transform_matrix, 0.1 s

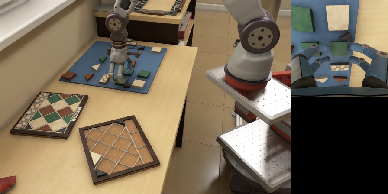R 709 -302 33, 0 1 -100, 68 73 0, 48, tips 19 -32 131, 18 32 131, -18 32 131, -18 -32 131. Base. Camera 1085 645 670, -37 -72 -59, -89 46 0
matrix: -0.730 0.683 -0.004 0.709 0.683 0.730 0.005 -0.302 0.007 0.001 -1.000 0.033; gripper: 0.048; thumb: 0.019 -0.032 0.131; index: 0.018 0.032 0.131; middle: -0.018 0.032 0.131; ring: -0.018 -0.032 0.131
base: 0.000 0.000 0.000

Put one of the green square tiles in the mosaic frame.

matrix: -0.731 0.682 -0.004 0.709 0.682 0.731 0.005 -0.304 0.007 0.001 -1.000 0.031; gripper: 0.049
